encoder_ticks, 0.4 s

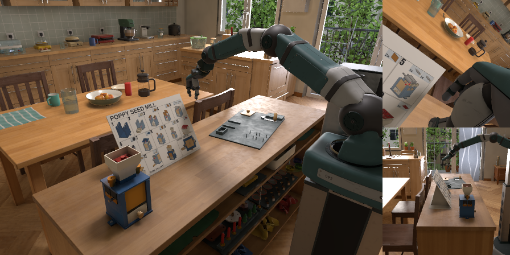R joints 106 57 54 32 -2, -132 -739 1073, -2 1 -100, -24 -97 0, 21, tips 15 22 124, 15 72 125, 7 44 74. Torso joints 739. Base. Camera 815 87 1474, -68 -60 -42, -66 75 1
3249,2701,2658,2412,2023,21,15,22,124,15,72,125,7,44,74,739,0,0,2048

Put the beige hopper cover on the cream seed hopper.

3249,2701,2658,2412,2023,21,15,22,124,15,72,125,7,44,74,739,-130,0,2047
